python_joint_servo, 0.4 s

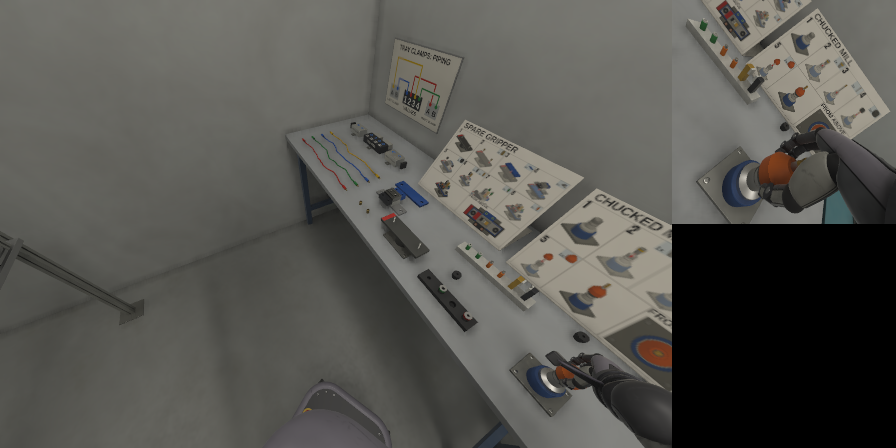R joints 140 94 26 125 -137 -64 72, 433 -333 104, 1 0 -100, 90 -44 1, 35, tips 13 15 104, 21 62 105, 4 64 105, -9 36 47. Torso joints 786. Base. Camera 116 40 656, 56 35 -75, 53 -85 0
arm.servo_j([2.439, 1.642, 0.446, 2.185, -2.390, -1.109, 1.250])
arm.gripper.move(0.035)
arm.move_thumb(0.013, 0.015, 0.104)
arm.move_index(0.021, 0.062, 0.105)
arm.move_middle(0.004, 0.064, 0.105)
arm.move_ring(-0.009, 0.036, 0.047)
torso.move(0.786)
base.move(0.000, 0.000, 0.000)

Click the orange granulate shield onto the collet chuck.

arm.servo_j([2.449, 1.665, 0.471, 2.195, -2.370, -1.141, 1.217])
arm.gripper.move(0.020)
arm.move_thumb(0.014, 0.033, 0.099)
arm.move_index(0.019, 0.055, 0.103)
arm.move_middle(0.004, 0.055, 0.102)
